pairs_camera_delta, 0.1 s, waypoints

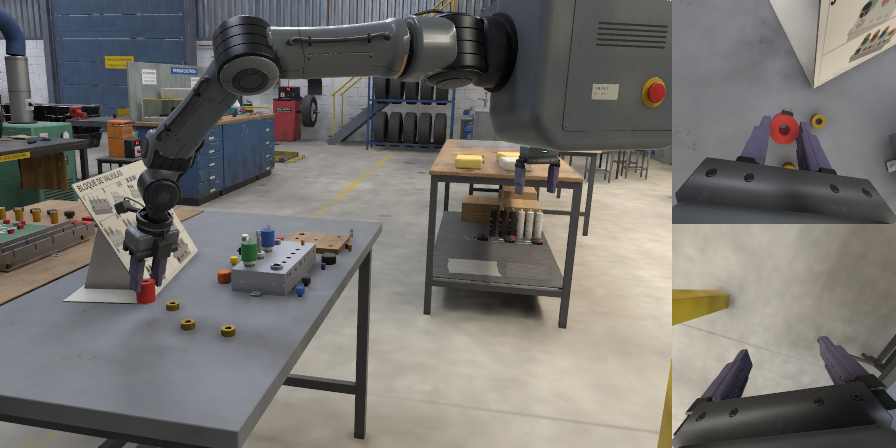R 559 -98 1668, -2 97 23, -96 5 -29, 94. L -388 117 1214, -25 88 40, 65 -16 75, 38. Base. Camera 485, 2 -97 -23

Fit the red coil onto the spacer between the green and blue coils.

R: position x=+0 y=-1 z=+0 | L: position x=+34 y=-33 z=+41 rotation rx=+0.3 ry=-5.2 rz=-1.9 grip=-5 | base forward=+0 left=+0 turn_left=+0.0
